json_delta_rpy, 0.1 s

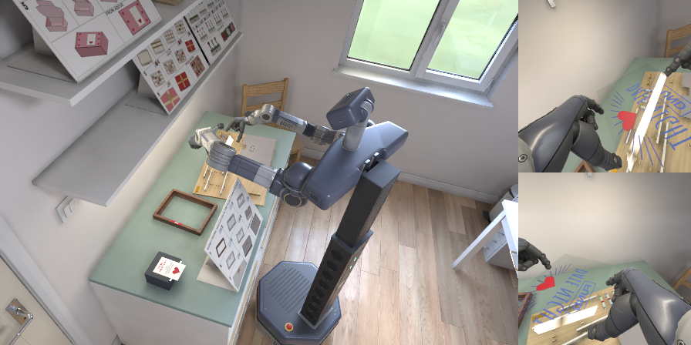R 680 -21 262, 6 51 -86, 100 -8 2, 58, tips 14 -1 125, 14 99 126, 6 44 72, -10 41 64, -22 40 57. L 696 163 253, -2 -25 -97, -100 8 0, 58, tips 14 3 124, 15 -95 125, 6 -44 73, -10 -40 65, -22 -39 59. Base. Camera -359 963 1422, 46 -54 -70, -70 -71 9

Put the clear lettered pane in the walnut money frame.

{"left": {"position": {"x": 0.2, "y": 0.4, "z": -0.2}, "grip": 0.59}, "base": {"forward": 1.6, "left": -1.4, "turn_left": 3.5}}
